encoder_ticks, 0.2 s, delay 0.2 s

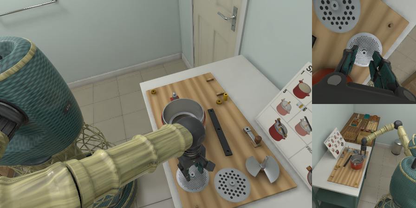R joints 124 37 43 105 -68 -61 -73, 736 -199 66, 0 0 -100, -82 -57 -1, 42. Torso joints 609. Camera 757 -513 747, -21 67 -72, 98 13 -16
3462,2465,2535,3247,1279,1357,1215,42,609

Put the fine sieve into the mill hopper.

3435,2462,2531,3245,1256,1378,1226,42,610
